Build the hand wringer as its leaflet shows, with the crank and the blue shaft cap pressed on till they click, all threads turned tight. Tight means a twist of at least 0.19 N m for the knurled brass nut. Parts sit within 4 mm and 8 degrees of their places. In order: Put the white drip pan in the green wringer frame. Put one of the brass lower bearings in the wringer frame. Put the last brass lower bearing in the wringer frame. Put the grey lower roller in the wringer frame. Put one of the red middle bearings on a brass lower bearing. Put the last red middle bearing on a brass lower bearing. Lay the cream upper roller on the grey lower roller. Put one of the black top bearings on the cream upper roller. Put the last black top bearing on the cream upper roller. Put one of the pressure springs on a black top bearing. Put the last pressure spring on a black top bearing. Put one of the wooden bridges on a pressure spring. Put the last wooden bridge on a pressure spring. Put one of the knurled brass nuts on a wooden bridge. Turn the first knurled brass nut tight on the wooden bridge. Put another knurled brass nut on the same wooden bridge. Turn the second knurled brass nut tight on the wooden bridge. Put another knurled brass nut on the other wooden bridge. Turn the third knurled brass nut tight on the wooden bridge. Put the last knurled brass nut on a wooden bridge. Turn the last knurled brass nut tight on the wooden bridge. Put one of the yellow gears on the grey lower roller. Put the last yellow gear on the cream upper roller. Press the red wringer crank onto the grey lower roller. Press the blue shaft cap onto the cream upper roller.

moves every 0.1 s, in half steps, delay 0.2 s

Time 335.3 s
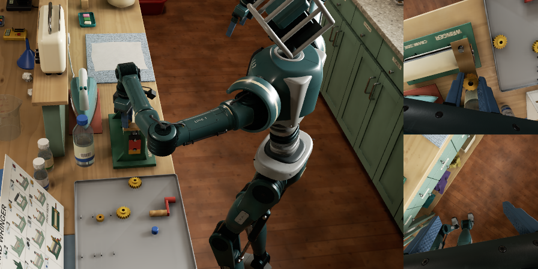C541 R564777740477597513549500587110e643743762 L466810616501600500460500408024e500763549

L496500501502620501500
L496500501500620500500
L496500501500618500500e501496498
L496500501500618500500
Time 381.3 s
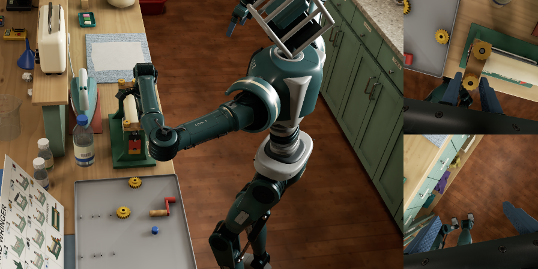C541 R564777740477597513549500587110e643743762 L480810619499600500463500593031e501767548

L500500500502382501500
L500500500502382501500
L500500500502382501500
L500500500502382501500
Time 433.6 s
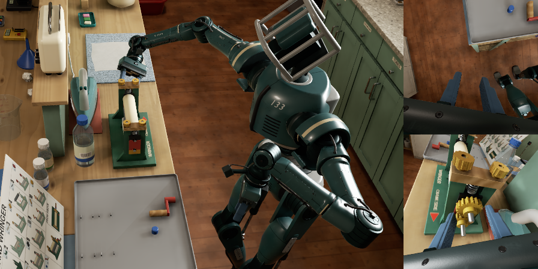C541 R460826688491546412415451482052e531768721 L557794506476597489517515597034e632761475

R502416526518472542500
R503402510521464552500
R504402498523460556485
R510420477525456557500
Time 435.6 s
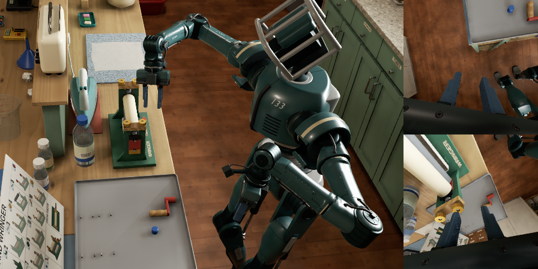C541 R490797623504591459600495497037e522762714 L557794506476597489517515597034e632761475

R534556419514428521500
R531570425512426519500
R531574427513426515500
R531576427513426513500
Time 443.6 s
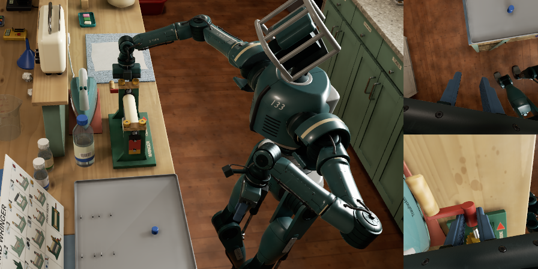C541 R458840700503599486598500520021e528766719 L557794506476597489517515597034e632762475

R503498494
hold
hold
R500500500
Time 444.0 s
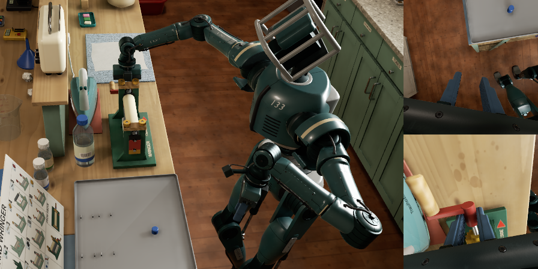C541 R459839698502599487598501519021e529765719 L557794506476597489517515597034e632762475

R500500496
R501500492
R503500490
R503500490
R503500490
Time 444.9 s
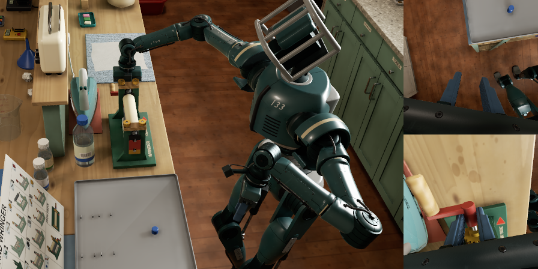C541 R459840695502599487598501519021e528765719 L557794506476597489517515597034e632762475

R503500488
R501500490
R501500490
R501500488
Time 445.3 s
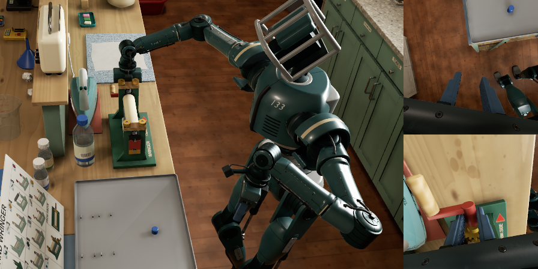C541 R460840692502599487598501519021e528766719 L557794506476597489517515597034e632762475

R503500488
R503500486
R500498500500500500500
R500500500
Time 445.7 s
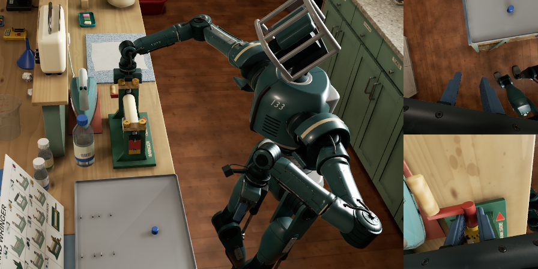C541 R460840691502599487598501519021e528766719 L557794506476597489517515597034e632762475

hold
hold
hold
hold
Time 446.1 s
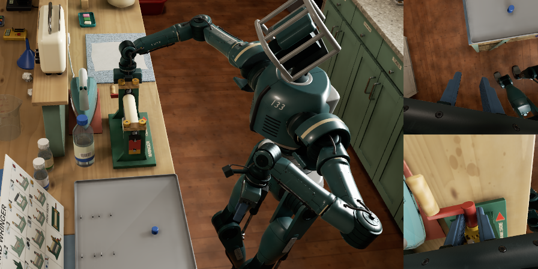C541 R460840691502599487598501519021e528766719 L557794506476597489517515597034e632762475

hold
R501500494
R501500488498500500500
R502500482
R504500478
R504500476
R504500474
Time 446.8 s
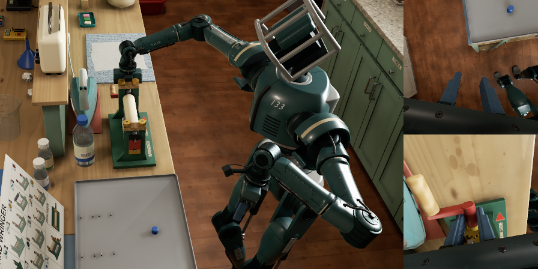C541 R460840691502599488598501519021e528766719 L557794506476597489517515597034e632762475

R505500472
hold
R505500472
R505500470
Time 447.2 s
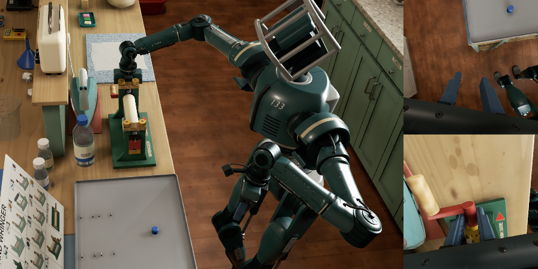C541 R460839691501599489598501519021e528765719 L557794507476597489517515597034e632762475

hold
hold
hold
R502500474
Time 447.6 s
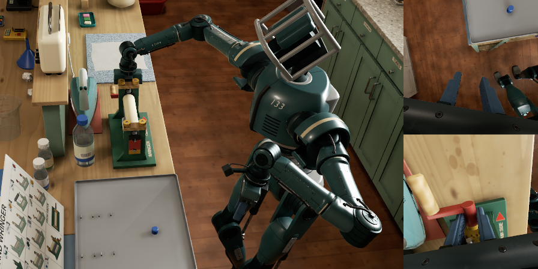C541 R460840691501599489598501519021e528765719 L557794507476597489517515597034e632762475

R502502480
R501502486494500499500
R499502492
R498502496
R498502502
R495502508
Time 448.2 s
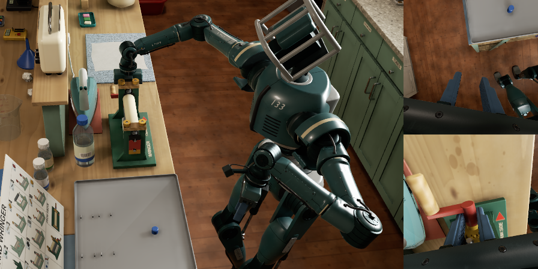C541 R460840691501599488598501519021e528766719 L557794506476597489517515597034e632762475

R495502512
R497502514
hold
R497502508
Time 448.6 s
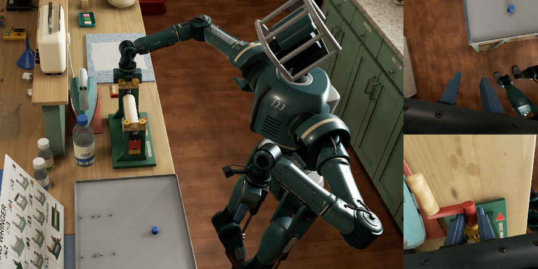C541 R460840691502599487598501520021e528766719 L557794506476597489517515597034e632762475

hold
hold
hold
hold
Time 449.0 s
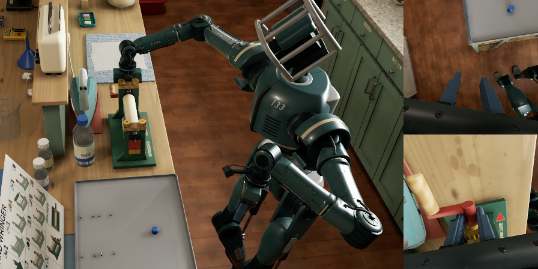C541 R460840692502599486598501520021e528766719 L557794506476597489517515597034e632762475

R500502504
R500502500
R500502498
R501502494
hold
R500502496500502500510
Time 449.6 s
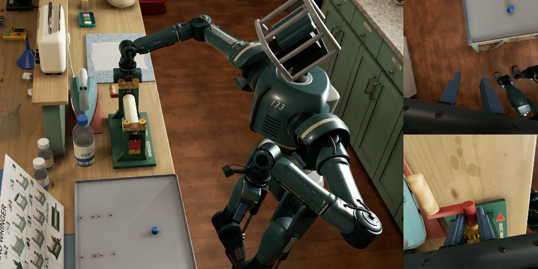C541 R460840692502599486598501519021e528766719 L557794506476597489517515597034e632762475

hold
hold
hold
R500498502
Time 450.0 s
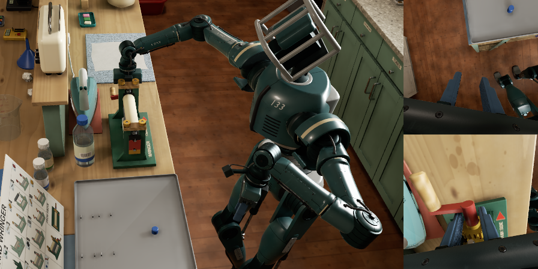C541 R460840691502599486598501519031e528766719 L557794506476597489517515597034e632762475

R499490508
R499476514
R496452524500498500500
R495430532500498500507
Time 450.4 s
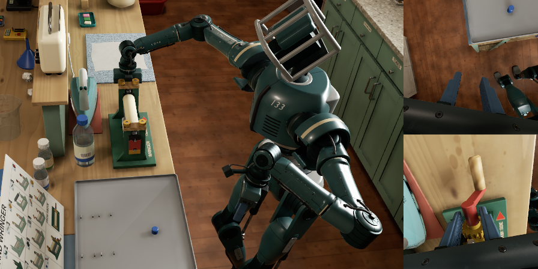C541 R460839691501599486598501519031e529766719 L557794506476597489517515597034e632762475

R496412526498496498500
R499398516496494496500
R502394498496492496500
R508400479494490495500
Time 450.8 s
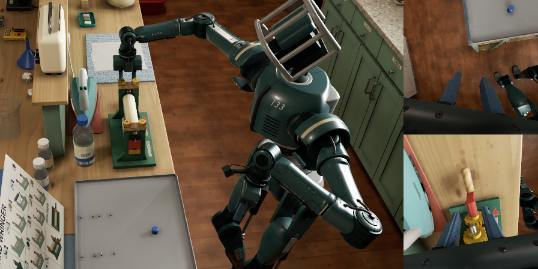C541 R459825697502599486598501520038e531763720 L557794506476597489517515597034e632762475

R515426447495490493500
R520454417495490493500
R524480394494490495500
R529494384494490495500
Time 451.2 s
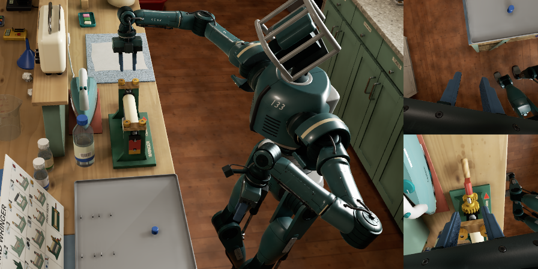C541 R461804692506598482596498526038e529761719 L557794506476597489517515597034e632762475

R531500380494490495500e474498479
R530500378492492495500e470496475
R532502376492492495500e465498469 Le502496498
R532502378492490495500e459502464
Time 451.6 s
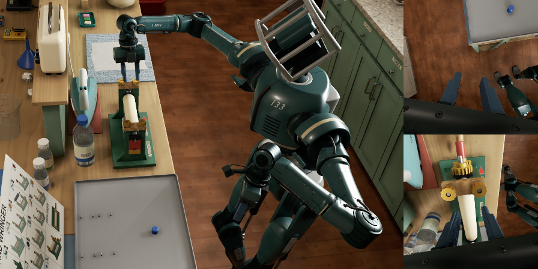C541 R466802668511597480594497534038e524761716 L557794506476597489517515597034e632762475

R530500378492490495500e458502458
R529498380492492495500e455502450
R531498380492492495500e453502443
R531500380492490495500e454502437
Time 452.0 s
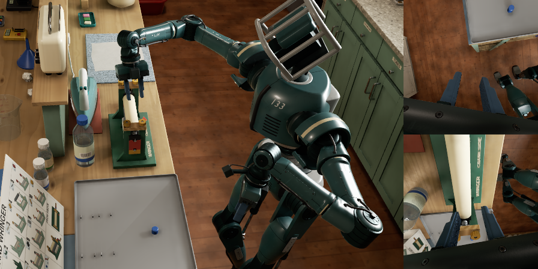C541 R473802642516596476591495540038e516761708 L557794506476597489517515597034e632761475

R529500380492490497500e456502432
R530500378492492497500e459502426
R531506380492492497500e463502424
R529514382492490495500
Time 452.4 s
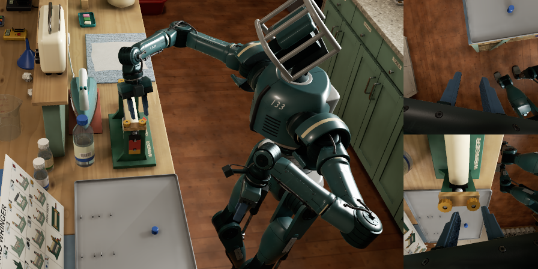C541 R479802616520594472588495547038e506762694 L557794506476597489517515597034e632762475

R526530390492490497500
R526546394490492497500
R526560398490492497500
R525568400492492497500
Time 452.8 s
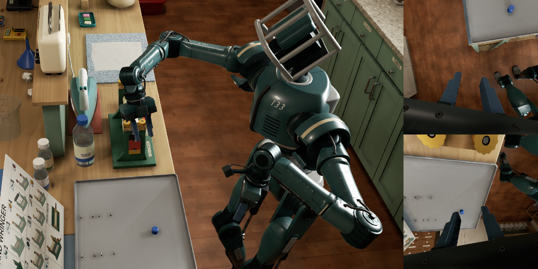C541 R485805590525592469585495553038e499763677 L557794506476597489517515597034e632762475

R525572400492492497500
R523570402490492499500
R523570402490492499500
R523570404492492499500
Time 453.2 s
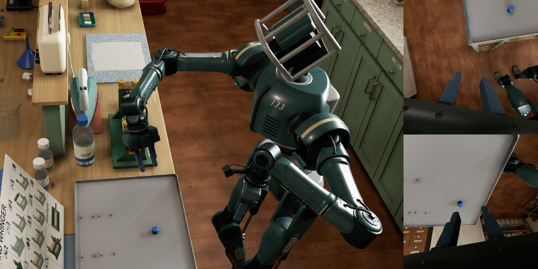C541 R491819568530589466581496559038e497771659 L557794506476597489517515597034e632762475

R521568406492494499500
R520562414492494499500
R514548437494494499500
R508532461
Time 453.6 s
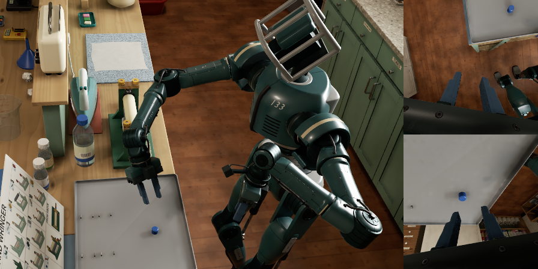C541 R497834547533586462577498564038e500780639 L557794506476597489517515597034e632762475

R502516480498500500500
R501504494498500500500
hold
hold
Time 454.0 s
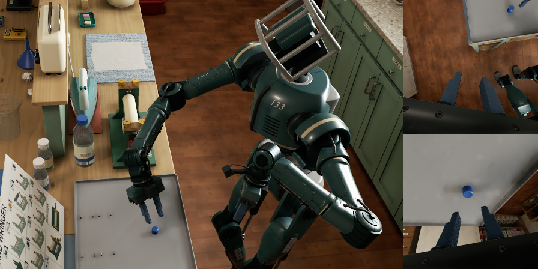C541 R499841537535585461575499566038e505784628 L557794506476597489517515597034e632762475

hold
hold
R500512498
R502524498
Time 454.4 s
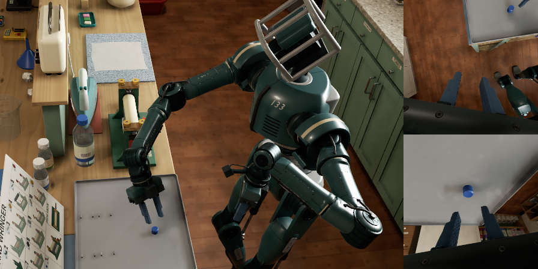C541 R499841537535585460575500566038e505784629 L557794506476597489517515597034e632762475

R504538496
R503548494
R502546496
R502540500500500502500
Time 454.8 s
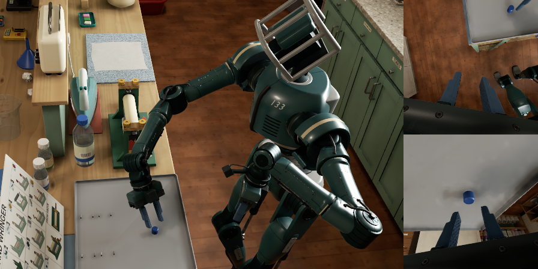C541 R500847536535585460575500566038e506787628 L557794506476597489517515597034e632762475

R500526500
R500514500
R500504500
R500502500
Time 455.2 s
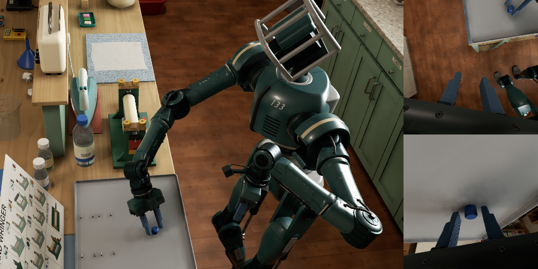C541 R500854536535585460575500566038e509790626 L557794506476597489517515597034e632762475

R498500500500500500472
hold
hold
R500500500
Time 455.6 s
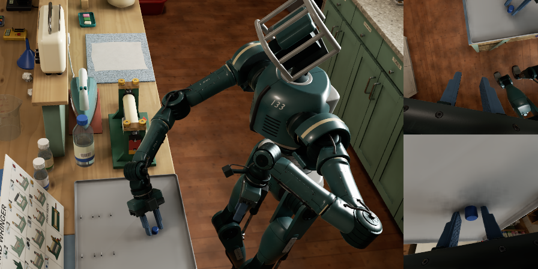C541 R500855536535585460575500566032e509791625 L557794506476597489517515597034e632762475

hold
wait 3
R500492500
R500480502
R497460510500504498500
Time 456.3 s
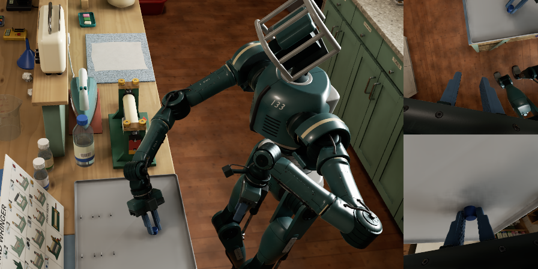C541 R500855536535585460575500566021e509791625 L557794506476597489517515597034e632762475

R494440520500510498500
R488426543501522494500
R484420565501532492500
R478420580501540488500e465458611
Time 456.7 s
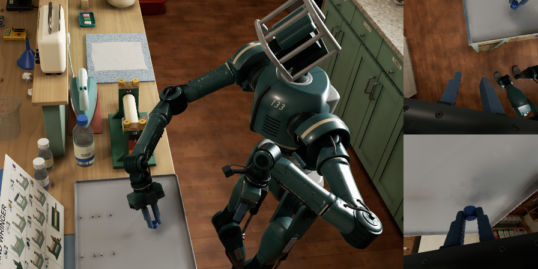C541 R499847538533585459578500563021e505787630 L557794506476597489517515597034e632762475

R476420588501544486500
R475420592501546486500
R475420590500544484500
R475420590498544482500
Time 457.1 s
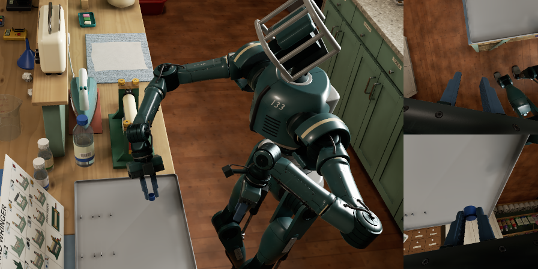C541 R495829554526583451592494539021e498779654 L557794506476597489517515597034e632762475

R475422592498544482500
R475422592496544482500
R475424592494544479500
R473436596494542479500
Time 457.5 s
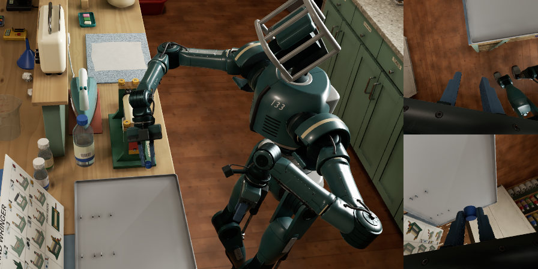C541 R489812574517580442598483506021e500771678 L557794506476597489517515597034e632762475

R470450604494542479500
R470470610492542477500
R469486616490540477500
R469496616488540477500
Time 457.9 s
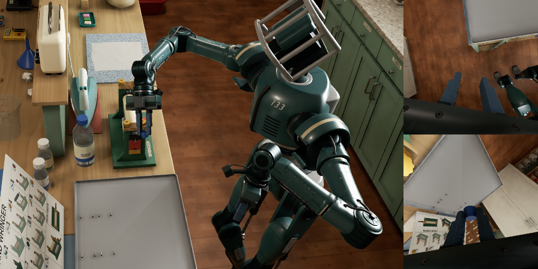C541 R484798595509575435592468476021e509767699 L557794506476597489517515597034e632762475

R467498617486540475500
R467498619486538475500
R469498620486536475500
R469498618485536472500
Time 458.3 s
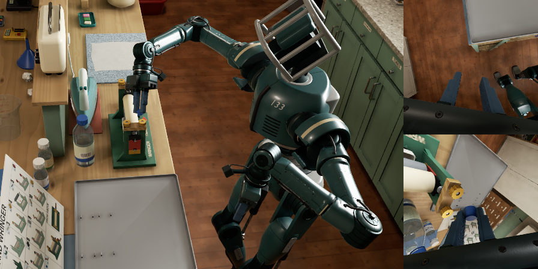C541 R477796620500568427573450454021e526765717 L557794506476597489517515597034e632762475

R469498618485534472500
R469498620485534470500
R471498618483532470500
R471498618481532470500
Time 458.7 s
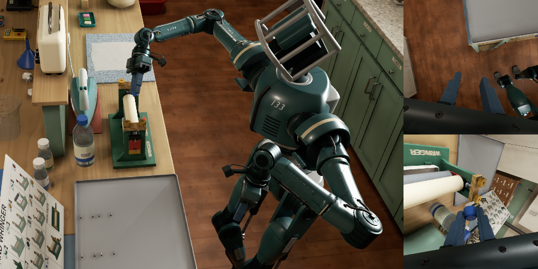C541 R471796646492560420547432444021e540761726 L557794506476597489517515597034e632762475

R469498618481530470500e513502507
R469498620479528470500
R471502614479528468500
R475518600477528466500
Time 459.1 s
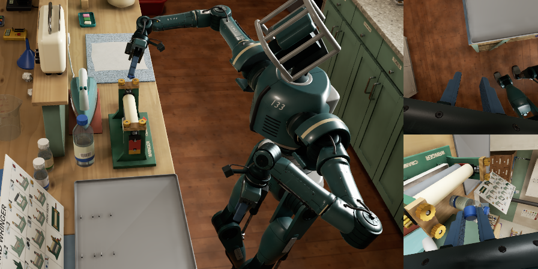C541 R464795672485551415516417447021e546759729 L557794506476597489517515597034e632762475

R479538578475526466500
R483572549475524466500
R490598521475522466500
R495610506477520468500
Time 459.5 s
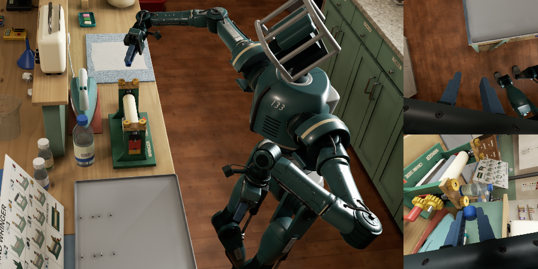C541 R459798694478540411484409463021e543761727 L557794506476597489517515597034e632762475

R498606500479518470500
R498582500482514476500e462534472
R498552498489508485500e474528479
R498522498495504493500e489514489
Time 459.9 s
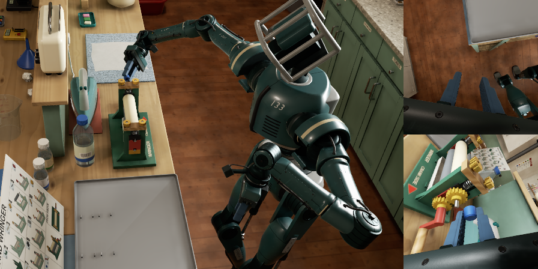C541 R458820696473529408458411484021e534769722 L557794506476597489517515597034e632762475

hold
hold
hold
R500498498
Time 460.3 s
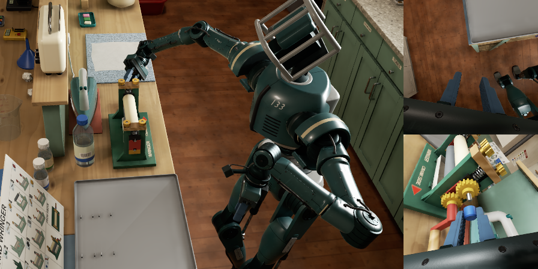C541 R458827696471526408451413491021e530773719 L557794506476597489517515597034e632762475

R501498494502498500500
R503498490
R503498488
R503498490
R501498492
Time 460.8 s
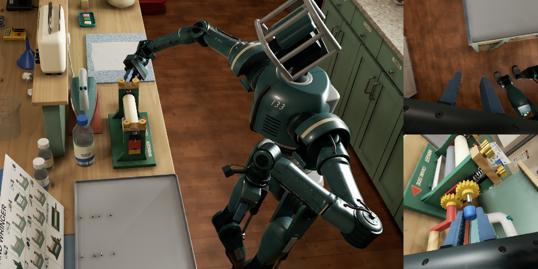C541 R458827695472527408451414490021e531772720 L557794506476597489517515597034e632762475

hold
hold
hold
R500500498
